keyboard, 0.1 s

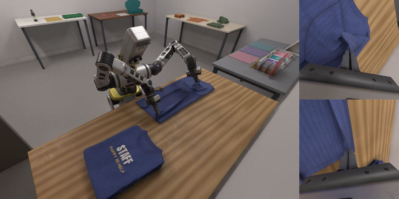R 71 688 661, 39 81 -44, 53 -59 -61, 3. L 410 648 998, 48 88 -1, 81 -45 -37, 3. Base. Camera 1540, 1 65 76, 100 -2 0

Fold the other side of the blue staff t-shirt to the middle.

R> a1 f2 w2 k1 l1 x2 L> a6 f5 w6 k2 x2
